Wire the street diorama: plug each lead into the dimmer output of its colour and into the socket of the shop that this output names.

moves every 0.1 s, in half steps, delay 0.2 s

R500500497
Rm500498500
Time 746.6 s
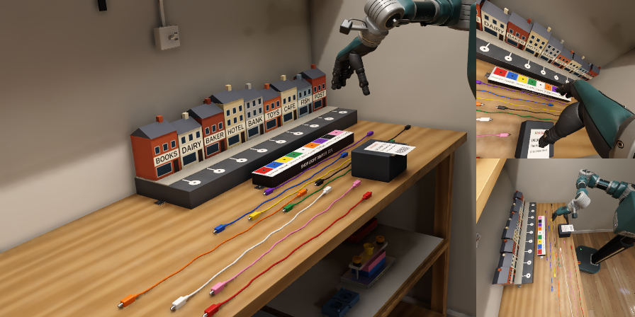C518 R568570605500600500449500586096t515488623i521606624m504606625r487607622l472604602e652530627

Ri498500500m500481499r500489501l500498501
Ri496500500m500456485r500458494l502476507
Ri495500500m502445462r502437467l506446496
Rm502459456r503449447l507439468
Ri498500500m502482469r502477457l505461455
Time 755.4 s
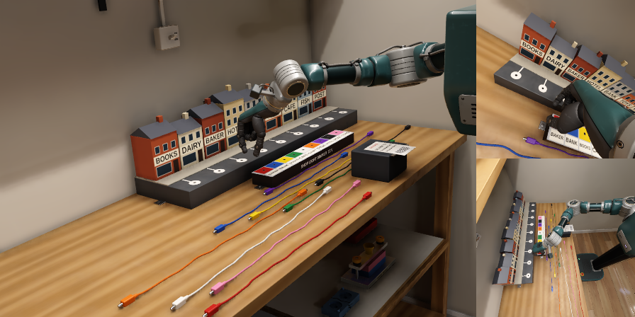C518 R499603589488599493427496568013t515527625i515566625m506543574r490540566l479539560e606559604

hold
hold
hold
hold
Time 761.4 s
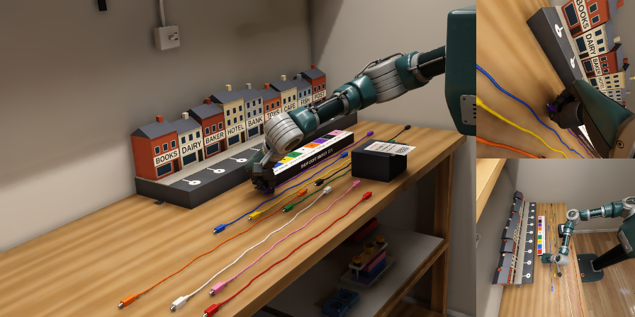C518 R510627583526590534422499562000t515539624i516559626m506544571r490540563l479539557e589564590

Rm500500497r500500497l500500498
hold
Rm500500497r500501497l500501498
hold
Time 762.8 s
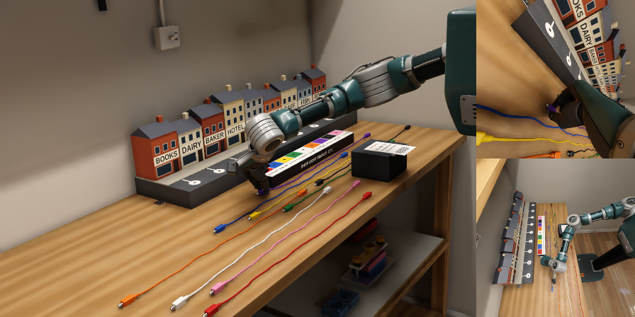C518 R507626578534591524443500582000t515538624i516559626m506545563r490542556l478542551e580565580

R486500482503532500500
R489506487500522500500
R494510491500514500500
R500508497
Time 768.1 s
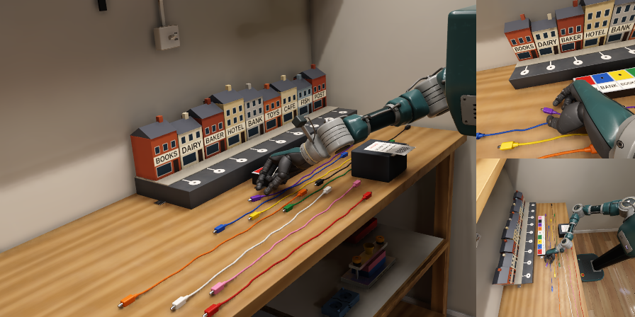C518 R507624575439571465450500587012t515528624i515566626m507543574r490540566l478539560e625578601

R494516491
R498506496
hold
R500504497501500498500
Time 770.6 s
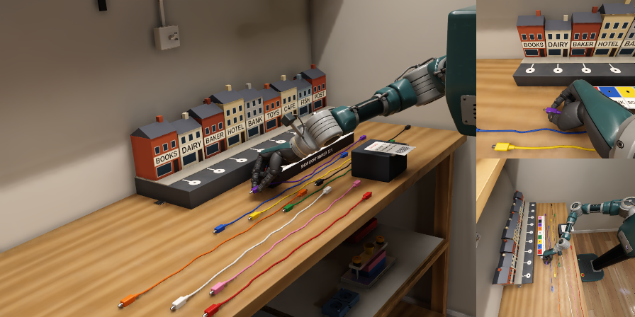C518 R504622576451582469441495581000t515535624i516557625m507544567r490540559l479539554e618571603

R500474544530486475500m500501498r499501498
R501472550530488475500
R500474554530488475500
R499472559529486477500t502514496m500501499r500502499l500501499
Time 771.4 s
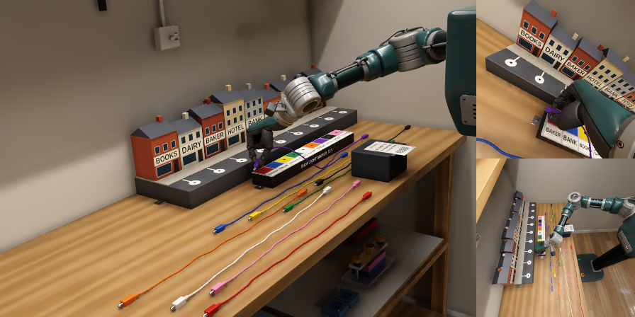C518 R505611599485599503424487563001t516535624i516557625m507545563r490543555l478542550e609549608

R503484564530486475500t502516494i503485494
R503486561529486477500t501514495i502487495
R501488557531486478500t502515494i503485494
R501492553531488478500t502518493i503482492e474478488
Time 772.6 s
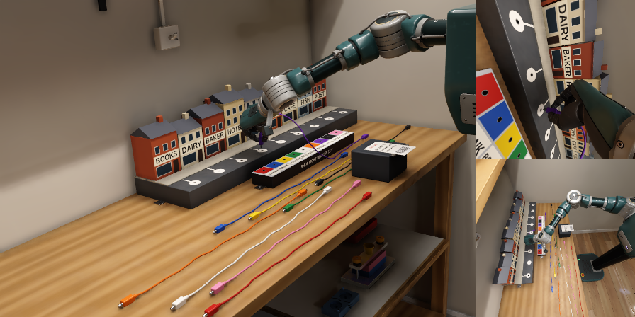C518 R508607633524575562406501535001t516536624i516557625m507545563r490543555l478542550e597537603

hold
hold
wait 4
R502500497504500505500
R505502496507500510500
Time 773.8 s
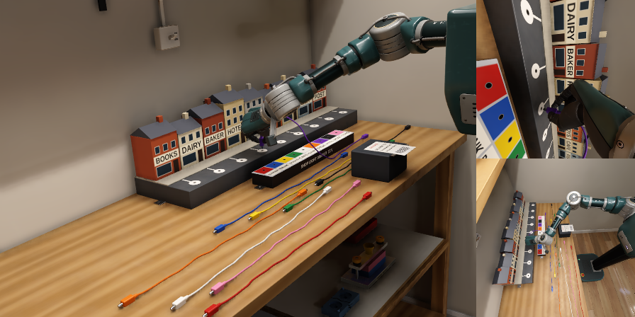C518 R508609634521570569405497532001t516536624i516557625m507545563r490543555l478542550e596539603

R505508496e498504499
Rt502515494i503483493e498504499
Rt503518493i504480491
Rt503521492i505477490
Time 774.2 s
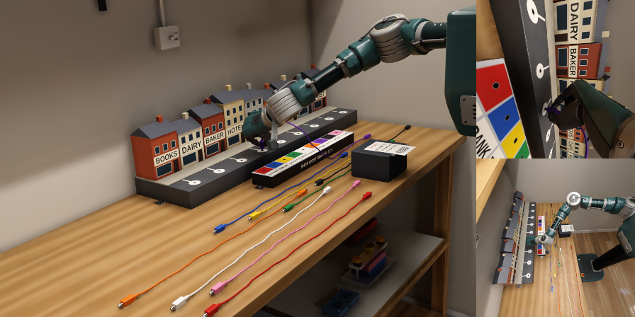C518 R508611634520569569405496532000t516536624i516558625m507545563r490543555l478542550e596540603

Rt502524490i504474488
Rt502527488i504472486
Rt503528487i506471485
hold
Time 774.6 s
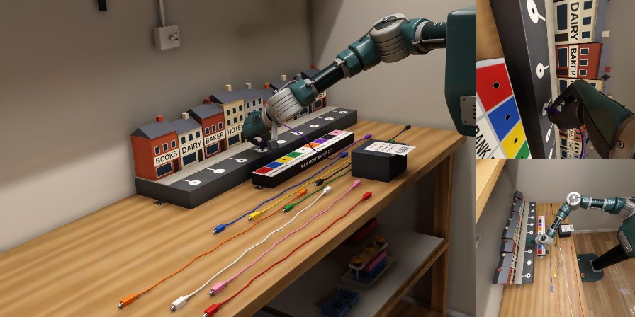C518 R509611634520569569405496532000t517536624i516557625m507545563r490543555l478542550e596540603

hold
R503508500496500495500
R503512500494500491500
R504516498494500491500
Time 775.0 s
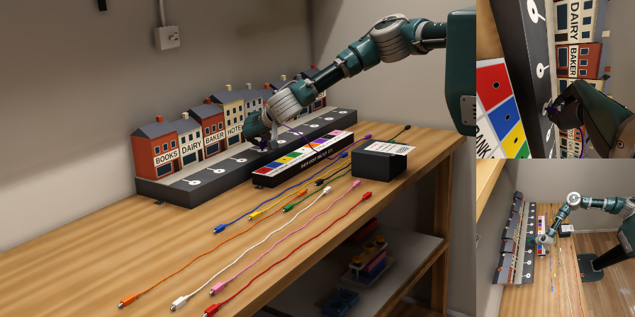C518 R509611634520569569405496532000t517537624i516557625m507545563r490543555l478542550e596540603

R507518497
R508518499
hold
hold
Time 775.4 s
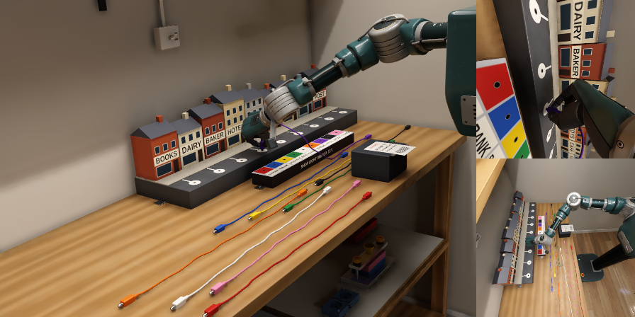C518 R508612634523570567405501532000t516537623i516558625m507545563r490543555l478542550e595540602

R510516500t505530486i507468483
R510518500t505530485i507467482
R510520497504502498500
R509518494508502499500t504530485
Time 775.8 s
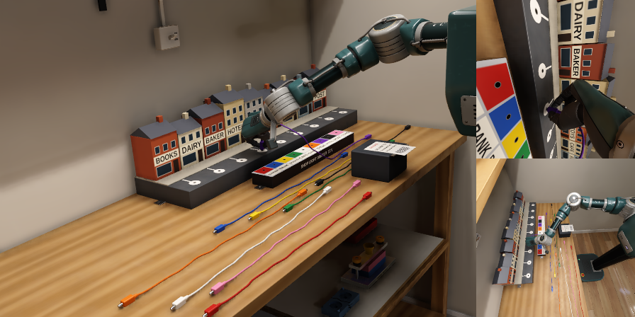C518 R508612634523570567405500532000t516537623i516558625m507545563r490543555l478542550e595540602

R511514498494500501500
R510512503479500502500
R512512501484500498500
R510514497502502494500
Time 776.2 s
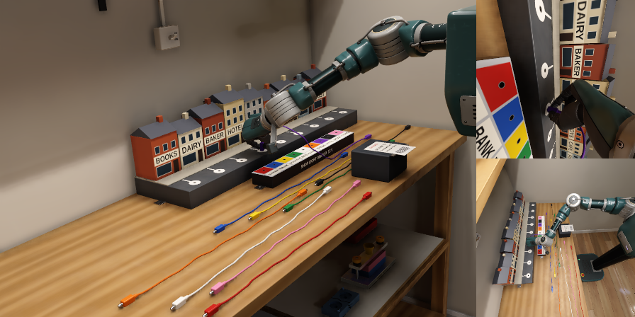C518 R508613634522569569405499532000t515538623i516558625m507545563r490543555l478542550e595541602

hold
hold
R510514497500500497500
hold
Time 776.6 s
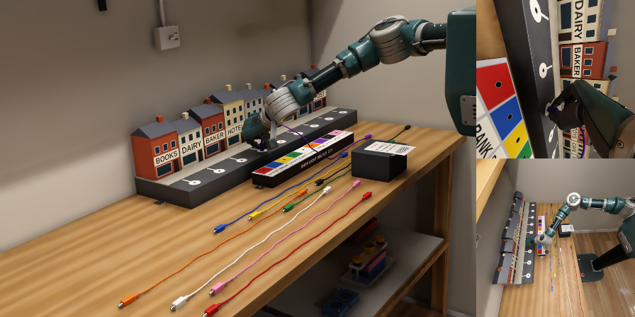C518 R509613634523571566405500532000t515538623i516558625m507545563r490543555l478542550e596541602

hold
R510518497
R508520496t505528487
R508522496
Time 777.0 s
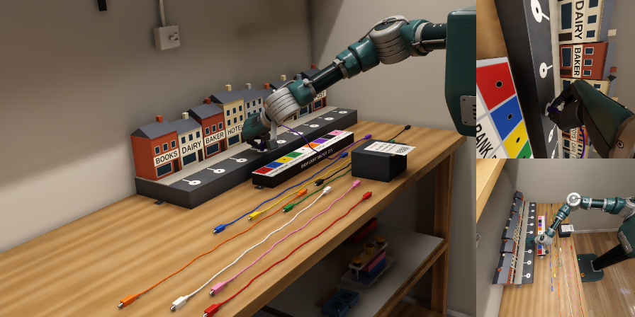C518 R509613634523571567405500532000t515538623i516559625m507545563r490543555l478542550e596541602

R508520496
R508512496t504529486i507467483e497498498
R505502496
R504496498
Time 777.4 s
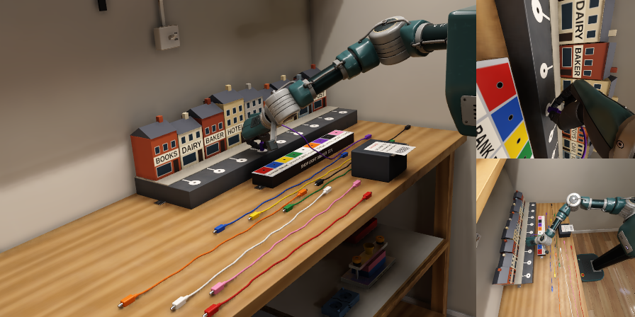C518 R508613634523571567405500532000t514538623i516559625m507545563r490543555l478542550e595541602

R502494497
R502494497
hold
hold
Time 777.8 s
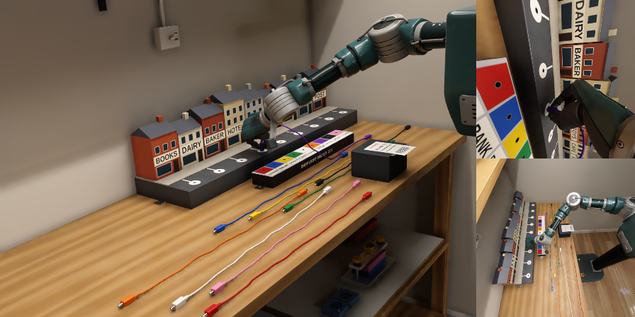C518 R508613634523571566405502532000t515538623i516559626m507545563r490543555l478542550e595540602

R502498497
R502502497t502523490i505474488
Rt501508497i502491497
Rt500499500i500501500
Rt500499500i500501500
Rt500498500i499501500
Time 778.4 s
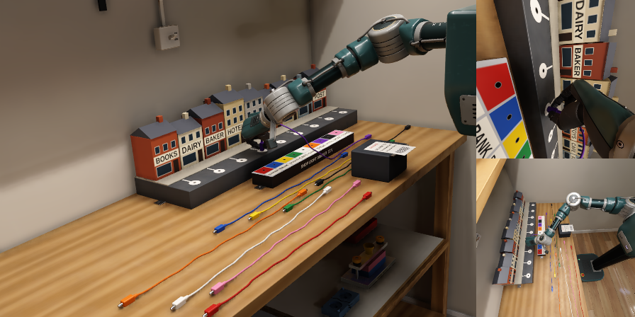C518 R508613634523571566405501532000t515537623i516559626m507545563r490543555l478542550e595540602

Rt500498500i499501500
Rt500494500i499504499m500500502r500499501l500499501
Rt500492501i500507499m500501504r500499502l501497503
Rt500493501m500499505r500498506l500499504
Ri500503500m499498507r500499504l501499503
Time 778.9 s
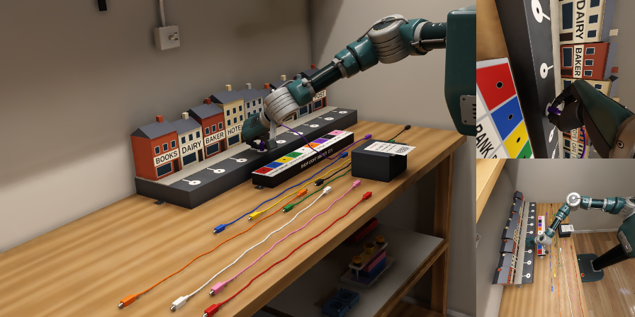C518 R508613634524571566405502532005t515534623i515563626m507545563r490543556l478541551e595540602

R499494494i500499500m499499504r500498506l501500506
R496476482m499501503r500499505
R497454473m500500502r500499505
R513436485m500500502r500500502
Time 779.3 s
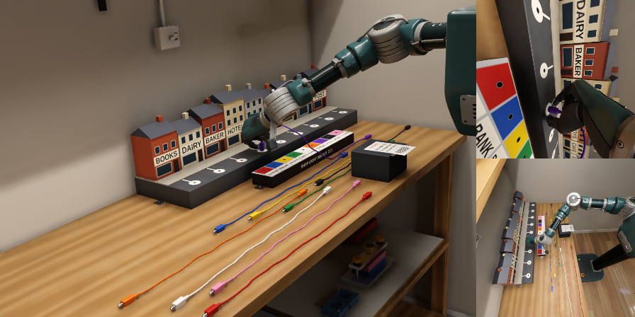C518 R509613634524571566405502532014t515527624i515568625m506544570r490541561l479539555e595540602

R537430510m500500502r500500501l500500501e542454528
R567440534500502500500m500500502e563456536
R585456547500504500500e576464538
R596472552500510500500
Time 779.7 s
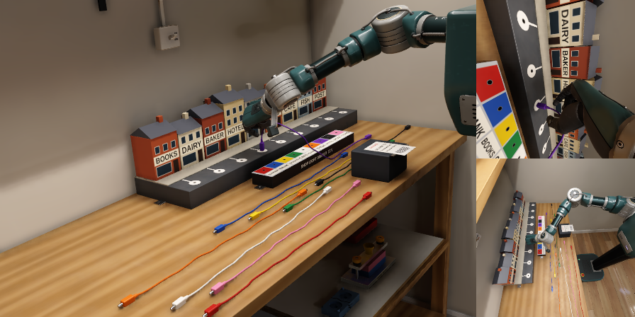C518 R511602632523571566405502532014t515527624i515567625m506544572r490540566l479539559e599533605

R596480555500514500500t500507499i500495499l500500499
R597492553500516500500t501515496i502487496m500500498r500500497l500500497
R596496555501516498500t500499500i500500501m500500501r500501500l501500500e573494518
R596502555501516498500r500500501l500500501e571498514
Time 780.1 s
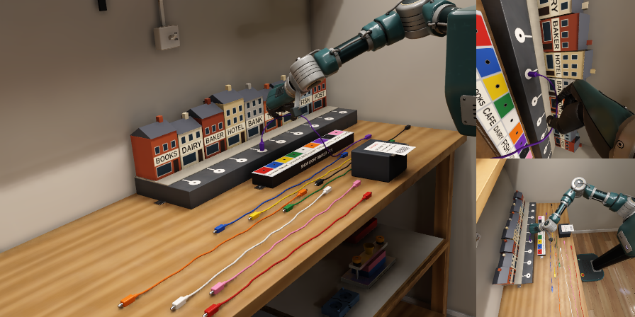C518 R530595643527571564407501538012t515528624i515566625m506544573r490540566l479539560e617528612

R596504555500516500500t499490502e573500511
R597512553500516500500t499494501i499502500e573506508
R596512555502516501500t500498500e568508505
R594518554503516500500e568512502
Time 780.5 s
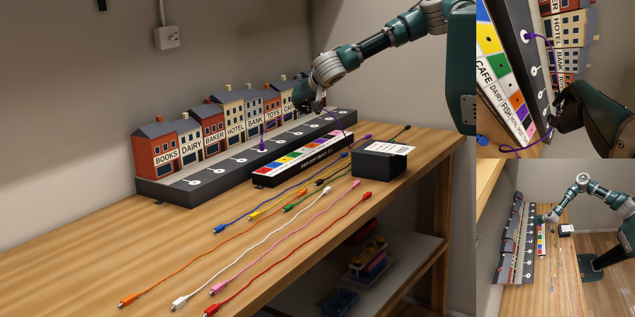C518 R551595654534571561412501548011t515529624i516566626m506544574r490540566l478539559e633527616

R594524554500516500500e557514499
R592530554500518500500
R588534552500518500500
R582542547503520500500
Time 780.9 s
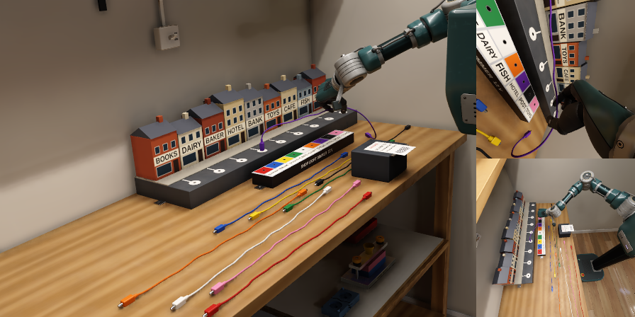C518 R571599666541571557418501558013t515527624i515566625m506544574r490540566l478539559e647529616

R573550543503520500500
R549548531500518500500e494518501
R529540518500514500500e483512503
R511522505502508501500
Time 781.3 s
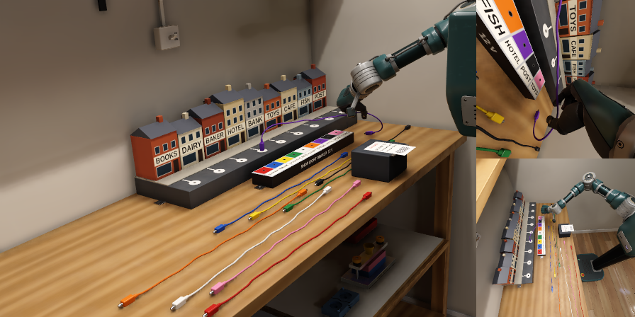C518 R589608676548571551427500568013t515527624i515566625m506544574r490540566l478539559e654533616

hold
hold
hold
hold
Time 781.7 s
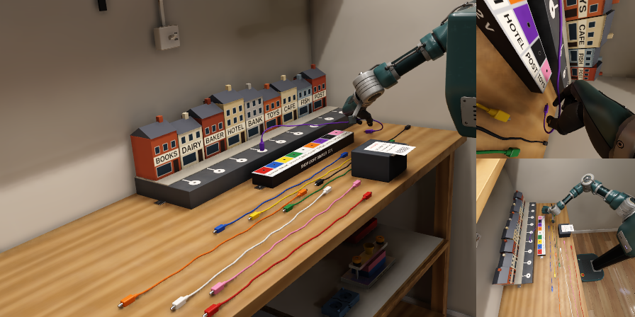C518 R593614679551571548432500573013t515527624i515566625m506544574r490540566l478539559e653535616

hold
hold
hold
hold
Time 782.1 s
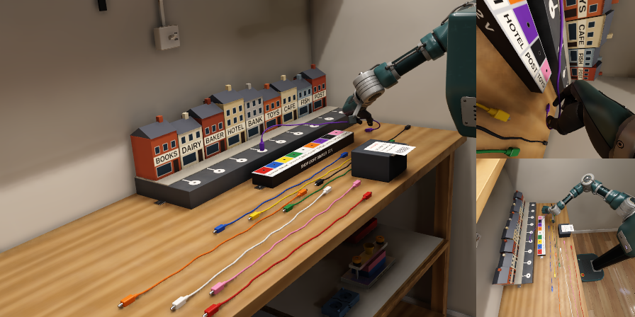C518 R593614679551571548432500573013t515527624i515566625m506544574r490540566l478539559e653535616

R511482508
R523470519499502502500
R528472523495506514500
R528484520490510525500
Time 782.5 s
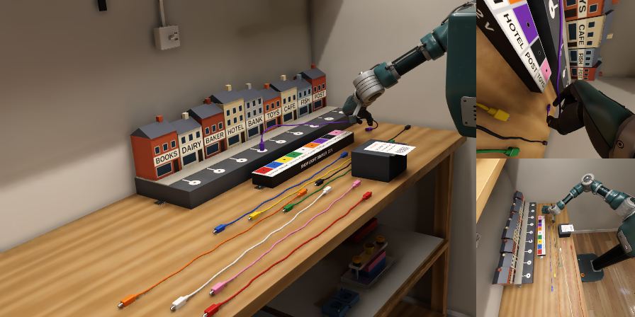C518 R593613679551571548432500573013t515527624i515566625m506544574r490540566l478539559e654534616

R526492519488514531500
R521494518488514533500
R520498517487514535500
R521498518485512534500
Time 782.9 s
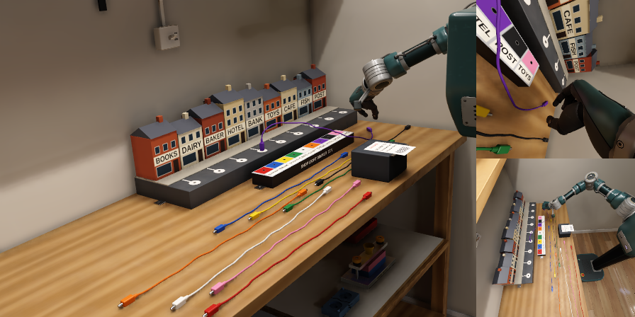C518 R599610684543580541437495577013t515527624i515566625m506544574r490540566l478539559e662534614

R524500518487512532500
R523502516488514533500
R523504516487514535500e519502494
R524504518485514534500e515498496
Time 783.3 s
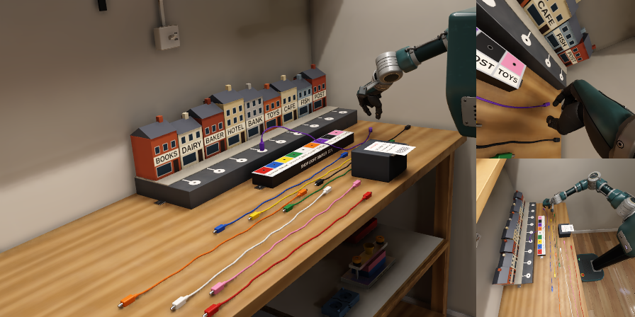C518 R602610688525592529446488584013t515527624i515566625m506544574r490540566l478539559e669534612

R524504518487514532500
R523506516488514533500
R523508516488512533500
R521508515487512532500
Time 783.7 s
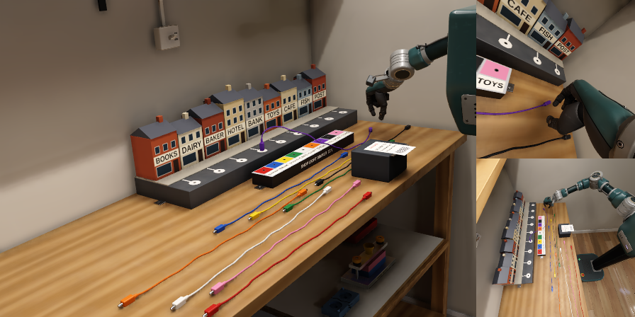C518 R607612692505598518459485590013t515527624i515566625m506544574r490540566l478539559e673534611

R521510515485514534500
R518510513485514534500
R518512513487514532500
R515512511488514533500
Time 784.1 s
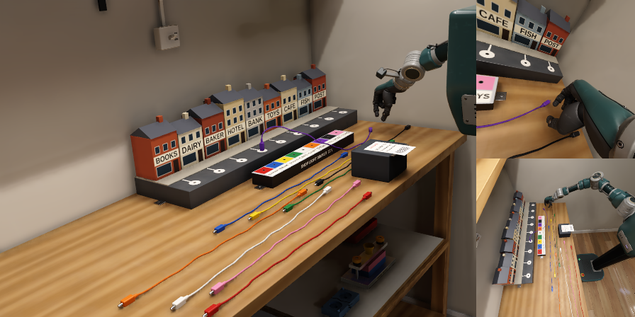C518 R610614695482598509471486595013t515527624i515566625m506544574r490540566l478539559e675536610

R513512509488514533500
R513510507488514533500
R508510503487514535500
R506510502485514534500
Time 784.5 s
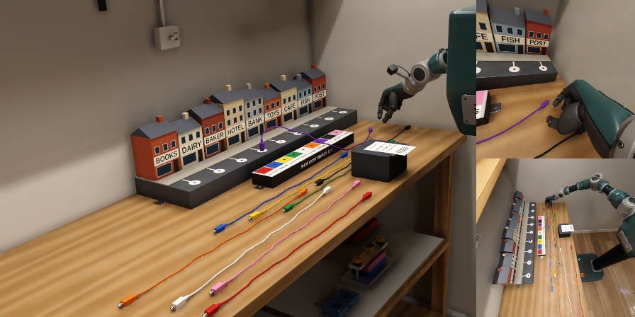C518 R613617699460591503483489598013t515527624i515566625m506544574r490540566l478539559e676539609

R502510501487512532500
R500508500489512529500
R500506500492510524500
R498502499494506518500e497536490
